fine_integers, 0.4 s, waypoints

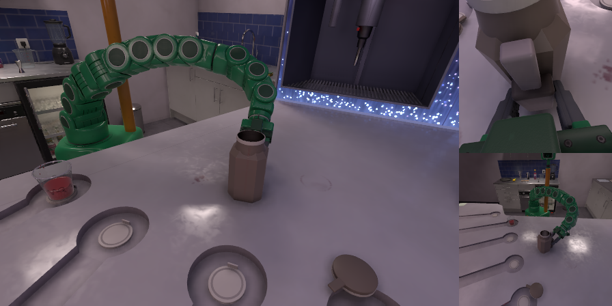R 435 701 1013, 75 -17 -63, -22 -98 1, 52. Camera 1024 631 1370, -87 1 -49, -1 100 4
43507,70096,101333,27386,-2930,12926,5198

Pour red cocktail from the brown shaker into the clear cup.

43514,70108,101304,27385,-2930,12925,7298
